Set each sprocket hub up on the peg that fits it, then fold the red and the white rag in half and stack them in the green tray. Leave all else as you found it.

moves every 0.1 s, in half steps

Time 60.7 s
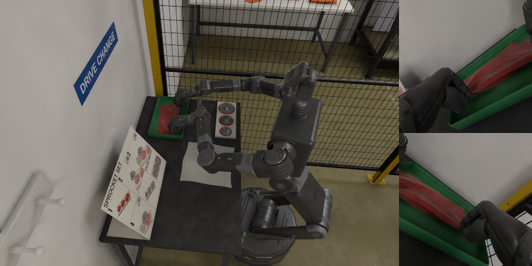C548 R469798572462593503408462508001t516536624i521551626m504552625r487548621l473550609e587759574 L465798522463593503593537492000t515468624i521454624m504453624r488452622l472450609e515763438

Rt499494500i500512500m500511500r499515501l499515501 Lt500503500i500485502m500486501r500486500l498485501
Rt499492500i499511499m500511500r500519501l500514500 Lt500506501i500483501m500483501r500485500l500484500
Rt499491500i500514499m500510500r500512500l501508499 Li500486501m500488501r501490500l501490499
Rt500496500i500508499r501506499l501506499 Lt500503501i500492500r500493500l501494499
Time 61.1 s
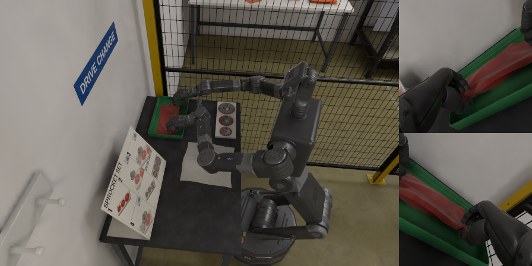C548 R469798572462593503408462508021t515528624i521564625m504565625r487566622l472565609e587759574 L465798522463593503593537492022t515472624i521436626m504435625r488436622l472434609e515763438

Rl500505499 Ll501497500
Ri500501500
hold
hold
R501492498e499488504 L501492496
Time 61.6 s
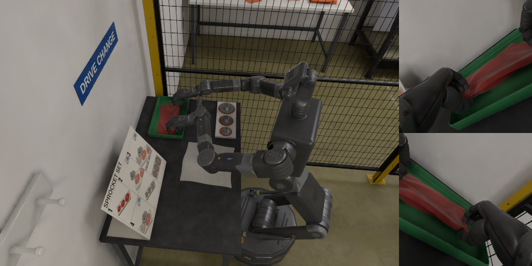C548 R469798572462593503408462508023t515527624i521566625m504566625r488567621l472569609e587759574 L465798522463593503593537492024t515473625i521434626m504434625r487433622l473432610e515763438

R503480497e500486508 L503482497
R506470499 L505472497e492486502
R507470496 L507468496e492484502
R507462496500498498500 L507462496e492484502
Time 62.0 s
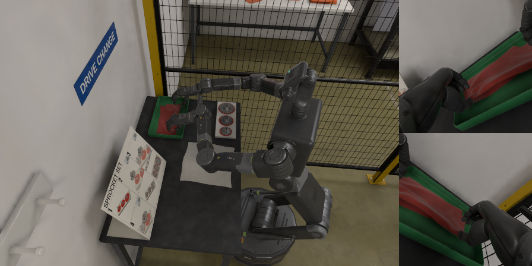C548 R470794572462593503408462508023t515527624i521566625m504566625r488567621l472569609e588756576 L466794521463593503592537492024t515473625i521434626m504434625r487433622l473432610e513761438

R509454496499498496500 L510456498499500496500e493484504
R512444497501500494500 L512446497501500494500e491480506
R514440497500500492500 L514440497500500492500e489474507
R513440495500500490500 L514440497500500492500
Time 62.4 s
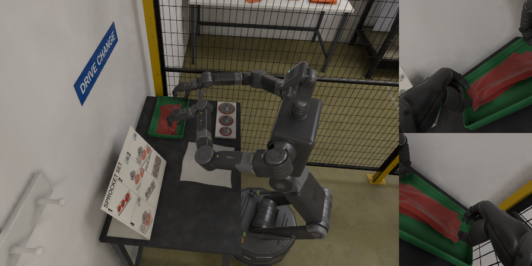C548 R472784572466594502406466507023t515527624i521566625m504566625r488567621l472569609e589751579 L468784521466594503594534492024t515473625i521434626m504434625r487433622l473432610e511757438

R513446495500500490500 L514446497500500490500
R509460496 L510460498
L505480497
R501492498
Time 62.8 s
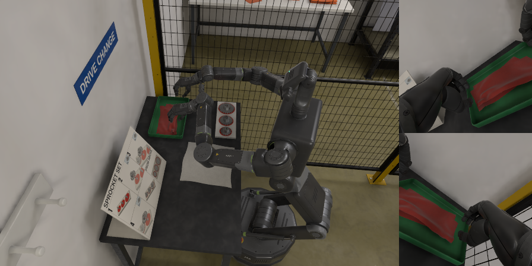C548 R474776572470595502405470507023t515527624i521566625m504566625r488567621l472569609e588747580 L470776521471596503595530492024t515473625i521434626m504434625r487433622l473432610e510754440

hold
hold
R482510502504504501500t500505500i500496500m500496500r500495500l500495500
R461522507509508504500
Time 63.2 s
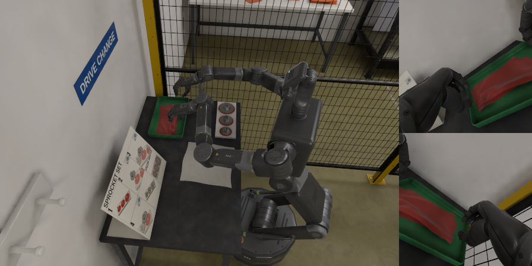C548 R472777572470595504405470508022t515528624i521566625m504566625r488566621l472568609e587747579 L470776521470595503595530492024t515473625i521434626m504434625r487433622l473432610e510754440

R445532511514510507500t500502500i500498500m500498500
R440534514516512509500t500504499i500498500
R438536514516512509500t499501500m500498500
R439536512514512509500t500502500m500499500
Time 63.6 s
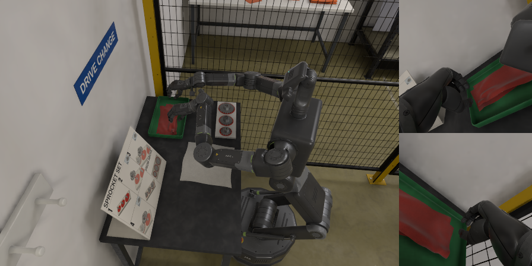C548 R460784576466593515407465512014t515533624i521562625m504563625r488562621l472564609e577750572 L470776521470596503595530492024t515473625i521434626m504434625r487433622l473432610e510754440

R451540509512510507500t500506499i500497499m500498500
R466542506510508506500t500501500i500499500m499500500
R484542504507504504500t500498500m500499500
R496538499t500496501i500501501
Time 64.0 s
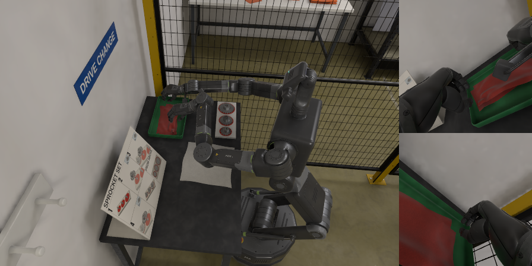C548 R452793578464590523409460515011t515535624i521561625m504562625r488562621l472564609e570754564 L470776521470596503595530492024t515473625i521434626m504434625r487433622l473432610e510754440

R502520500
hold
R501498498
hold
hold
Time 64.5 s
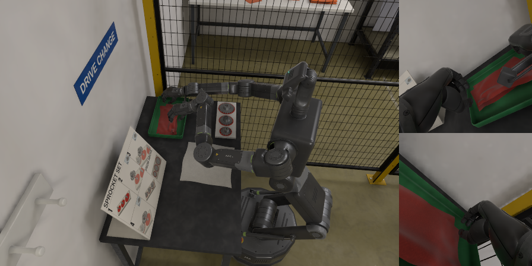C548 R452796578463590524410460514013t515532624i521561626m504561625r488562621l472564609e570756563 L470776521470595503595530492024t515473625i521434626m504434625r487433622l473432610e510754440

R501504496
R501512496
R503516495
R501512498
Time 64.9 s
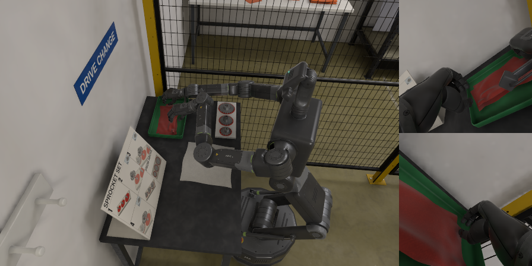C548 R452799578463590524410459514013t515533624i521561626m504561625r488562621l472564609e570757562 L470776521470595503595530492024t515473625i521434626m504434625r487433622l473432610e510754440

R501508498
hold
R501502498
Rt500497501
Rt500496501
hold
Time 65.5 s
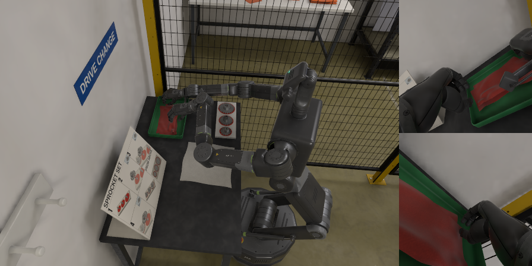C548 R452799578463590524410459514011t515534624i521561626m504561625r488562621l472564609e569757562 L470776521470596503595530492024t515473625i521434626m504434625r487433622l473432610e510754440

R495502497t501495501
R487502497
R483502496t501495501
R483502496 L500498498
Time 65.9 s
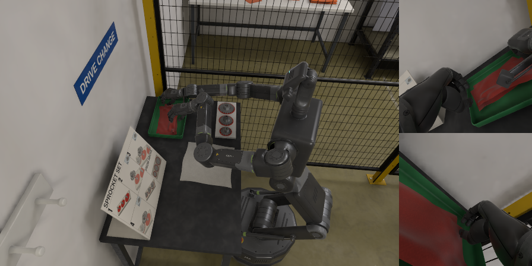C548 R449799578463590524410459514013t514533624i521561626m504561625r488562621l472564609e567756559 L470776521470595503595530492024t515473625i521434626m504434625r487433622l473432610e510754440

R482502494
R483502496
R483502496t502497501
R483502496
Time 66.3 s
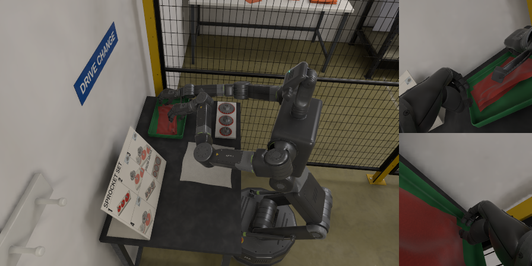C548 R445799577463590524410460514014t514532624i521561626m504561625r488562621l472564609e562754555 L470776521470595503595530492024t515473625i521434626m504434625r487433622l473432610e510754440

hold
R497502497t503497501
hold
R501502498
R501500498
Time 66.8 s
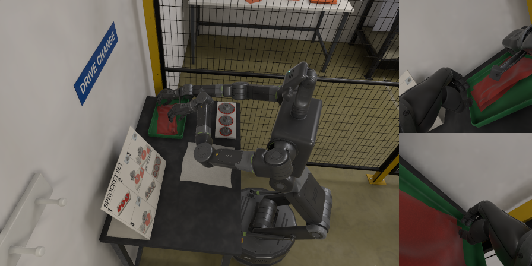C548 R444799577463590524410460514014t515532624i521561626m504561625r488562621l472564609e560753553 L470776521470595503595530492024t515473625i521434626m504434625r487433622l473432610e510754440

R501490498
R503478497t502495501i500503499m500503500r500502500l500502500
R503460497t501490500i500508499m500508500r500508500l500508500
R507448496498500500500t499494500i500508500
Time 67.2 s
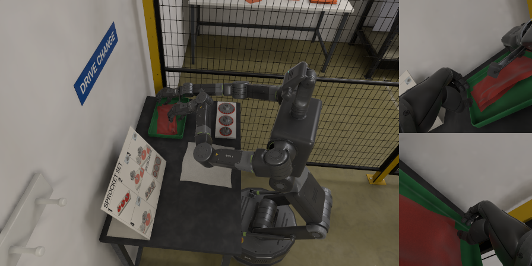C548 R444795577464590523410460514022t517527625i521564625m504564625r488565621l472567609e561752555 L470776521471596503595530492024t515473625i521434626m504434625r487433622l473432610e510754440

R521440493493496497500t498497499r500505500
R538440487486490493500
R550442484483486490500
R556446483481484488500
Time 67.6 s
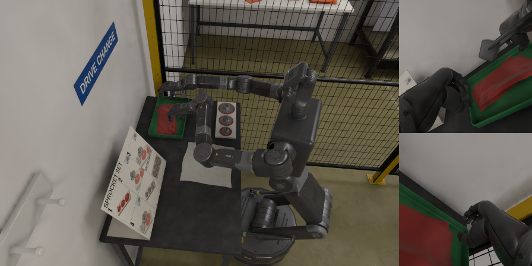C548 R450784575466593514407464512030t515524624i521569625m504569625r488570621l472572609e568749564 L470776521470595503595530492024t515473625i521434626m504434625r487433622l473432610e510754440

R550454484483486490500
R538464485486488493500
R520480489
hold
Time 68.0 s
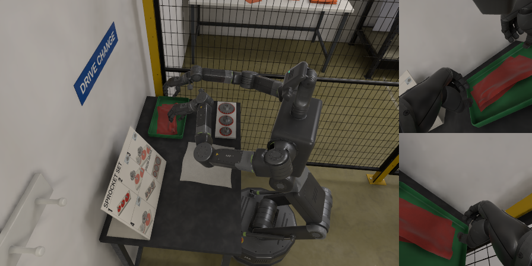C548 R458776572470595503405470508030t515524624i521569625m504569625r488570621l472572609e574747570 L470776521470595503595530492024t515473625i521434626m504434625r487433622l473432610e510754440

hold
hold
hold
B495503500
B487509499
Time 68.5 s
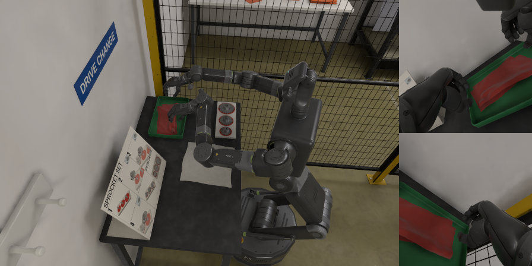C548 R459777572471596502405470508030t515524624i521569625m504569625r488570621l472572609e574747570 L470776521471596502595529492024t515473625i521434626m504434625r487433622l473432610e511754439

R504494493500500500500 L504494493500500500500 B478516498
B470522498
B461528497
B455533496
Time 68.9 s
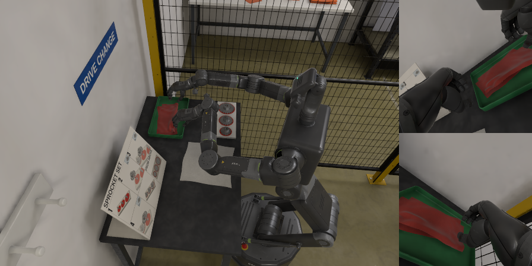C548 R467777560471596502405471509030t515524624i521569625m504569625r488570621l472572609e583747557 L478776508471596502595529492024t515473625i521434626m504434625r487433622l473432610e518754426

B450536496
B447538496
B445539496
B446539496
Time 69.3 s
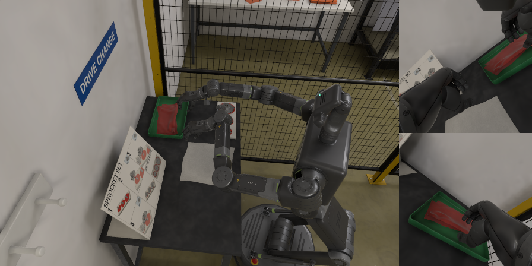C548 R483776538471596503405470510030t515524624i521569625m504569625r488570621l472572609e598747534 L494776486471596503595529490024t515473625i521434626m504434625r487433622l473432610e532754404

B447538496
B450535497
B456531497
B461528497
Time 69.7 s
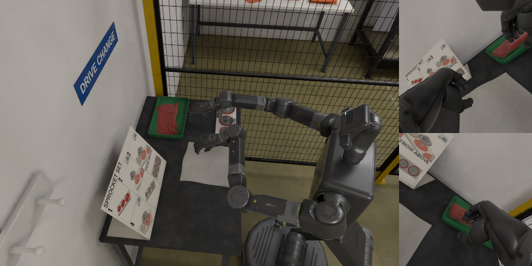C548 R497776516471595503405470511030t515524624i521569625m504569625r488570621l472572609e612747511 L508776464471596503595530489024t515473625i521434626m504434625r487433622l473432610e545754383

B468523497
B476517498
B486510499
hold
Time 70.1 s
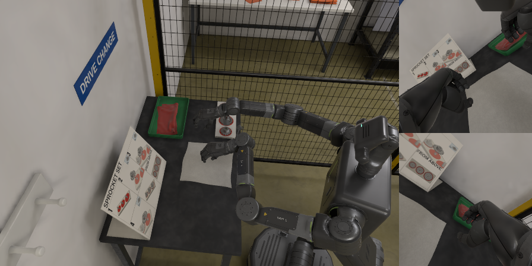C548 R505776505470595504405470511030t515524624i521569625m504569625r488570621l472572609e619747500 L515775453471596504595530489024t515473625i521434626m504434625r487433622l473432610e552754372

hold
R500506502500500498500i500501500m500501500r500501500 L498504500500500498500t500499500 B500500500
R515522486498502490500t500494500i500506500m500507500r500507500l500506500 L492522485498502490500t500505500i500495500m500494500r500495500l500494500
R531540464498502482500t500488500i500512500m500512500r500512500l501509500 L488542466498502482500t500511500i500489500m500489500r500490500l500489500
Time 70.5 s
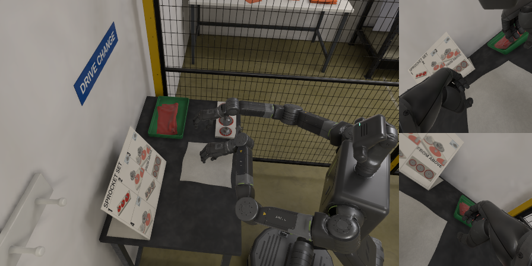C548 R506779505473596503404473512033t515523624i521571626m504571625r488572622l472573609e620747500 L514778454473596503596527488026t515473625i521433626m504433626r487432622l473430610e552755370

R541560454498502474500t500484500i500516500m500516500r500516500l500516500 L480564451498502474500t500516500i500484500m500486500r500489500l500486500
R543572453497502468500t500482500i500517500m500517500r500515500l500516499 L474578451497504468500t500518500i500483500m500485500r500485500l500483499
R540568458495502470500t500482500i500516500m500518500r500516500l500515497 L476572458495504470500t500518500i500483500m500483500r500482500l500484497
R529552467497502478500t500486500i500512500m500513500r500512500l500510496 L483552469497502478500t500518500i500483500m500481500r500481499l500485495
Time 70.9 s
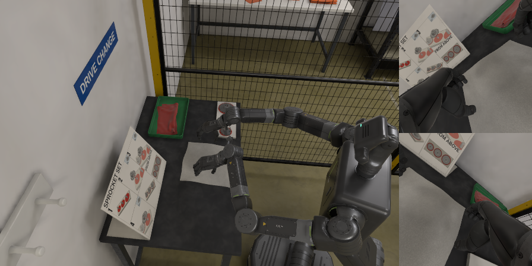C548 R515793496493600501401493514074t515502625i521592626m504592625r488591622l472594608e620751498 L510793444494600500599506485066t515494625i521412626m504414626r487414622l472409609e551760363

R518526481499502488500i500507500r500509500l500506497 L492528481499500488500r500486499
Rr500504500
R503498497500500498500
R502498500
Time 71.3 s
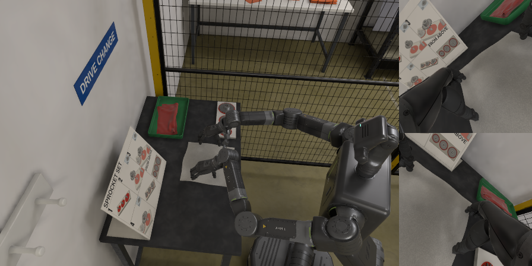C548 R517797494499600500401499515090t515494624i521599626m504599625r487600622l473596606e620752498 L509797442499600500599501485091t515506625i521401626m503400626r487400621l473402606e551762361

L501498498
hold
hold
R501500496 L503502495
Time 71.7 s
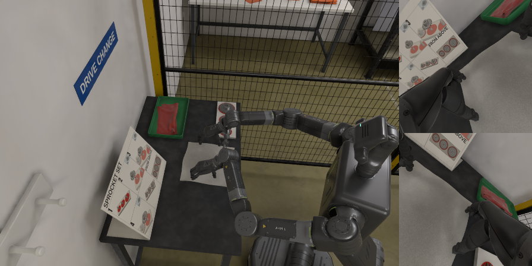C548 R517797494499600500401499515090t515494624i521599626m504599625r487600622l473596606e620752498 L509797442499600500599501485091t515506625i521401626m503400626r487400621l473402605e551762361

R503508493500498502500 L504512493
R504516493 L506518492500500502500
R503518495 L503520495
R501514498 L501514498
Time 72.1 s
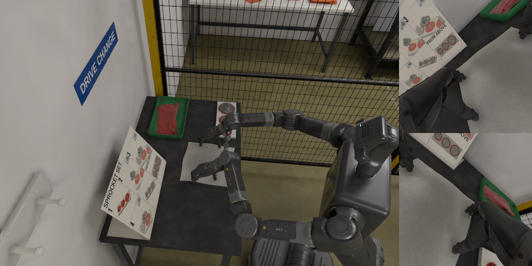C548 R517801493498600500401498514090t515494624i521599626m504599625r487600622l473596606e620754497 L509801441498600500599502485091t515506625i521401626m503400626r487400621l473402605e552764360

R501508498 L501510498
R501504498 L501504498
R501504498 L501504498t500497501i500501500r500504500l500502501
Lt500493502i500503501m501502500r500505500
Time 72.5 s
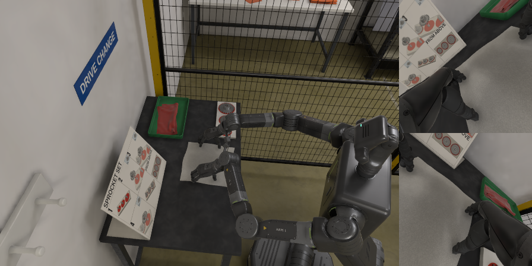C548 R517801493498600500401498514090t515494624i521599626m504599625r487600622l473596606e620754497 L509801441498600500599502485090t515505625i521401626m503400626r487402621l473403606e552764360

Lt500490502i500504501
Lt501489502i500504501m500503500
Rt500501500 Lt501488502i500504501m500503500
Rt500506500i500496500m500494500r500495500l500494502 Lt501480502i500507501m500505500
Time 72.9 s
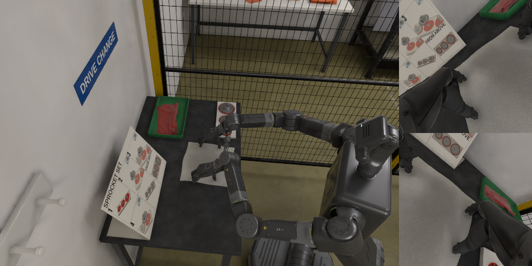C548 R517801493498600500401498514089t515494624i521599626m504599625r487600622l473596606e620754497 L510801441499600500599501485084t514503626i521406627m504403625r487405621l473404606e552764360

Rt500511500i500490500m500488500r500490500l500489503 Lt502472501i500511501m500506500
R500504498t500513500i500490499m500488500r500489500l500487502 L497502497t502472500i500510500m500506500l500501500
Rt500513500i500491499m500488500r500489500l499491500 Lt502476499i500508500m500505500r500502500l500502501
Rt500506501i500490500m500488501r500489500 Lt502480497i500506499m500504500r500503500l500503501
